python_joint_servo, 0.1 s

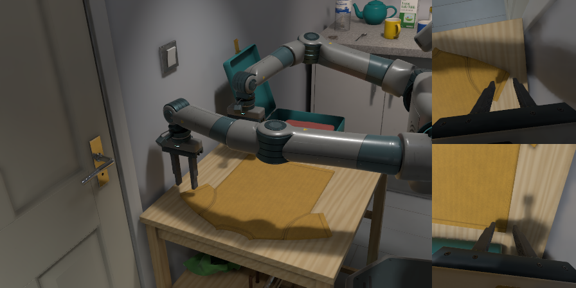R joints 104 27 -105 88 -77 82 -16, 662 -134 43, 0 0 -100, 97 -26 0, 50. L joints 94 6 -90 33 92 -93 -78, 817 126 43, -1 0 -100, 97 -26 -1, 51. Torso joints 503. Base. Camera 343 1317 858, 26 -85 -47, -96 -25 -7
right.servo_j([1.818, 0.464, -1.839, 1.539, -1.348, 1.427, -0.278])
right.gripper.move(0.050)
left.servo_j([1.636, 0.101, -1.574, 0.570, 1.605, -1.627, -1.362])
left.gripper.move(0.051)
torso.move(0.503)
base.move(0.000, 0.000, 0.000)

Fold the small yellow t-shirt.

right.servo_j([1.802, 0.467, -1.845, 1.547, -1.362, 1.410, -0.272])
left.servo_j([1.620, 0.107, -1.573, 0.588, 1.598, -1.612, -1.352])
